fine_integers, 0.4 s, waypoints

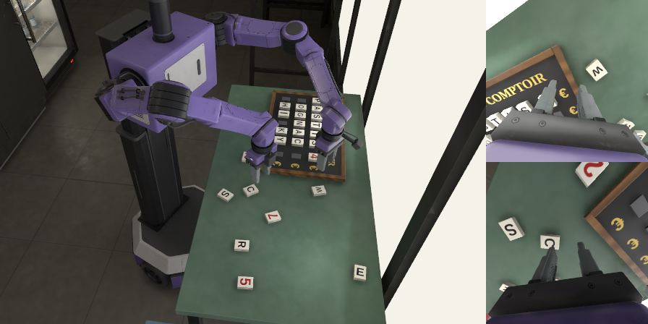R 447 -47 882, 0 0 -100, 21 98 0, 41. L 606 110 892, 0 0 -100, -20 -98 0, 41. Base. Camera 896 -861 1896, -37 59 -72, 84 54 1
44669,-4658,88166,-3263,-31242,-55,4100,60609,11040,89186,-31246,3161,-8,4100,0,0,0

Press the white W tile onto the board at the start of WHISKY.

44660,-4635,88171,-3262,-31242,-50,4100,61313,8444,88649,-30742,6466,-15,5800,-3,0,-2
